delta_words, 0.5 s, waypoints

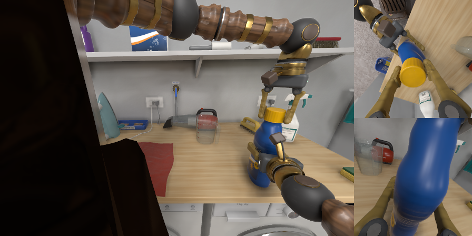R 304 254 352, 30 16 94, 95 0 -31, 65. L 302 127 348, 0 100 0, -66 0 75, 47. Camera 373, -1 35 94, 100 1 0

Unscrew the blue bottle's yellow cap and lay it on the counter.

R down 1 tipaway 0 close 11 L away 1 ccw 8 close 9
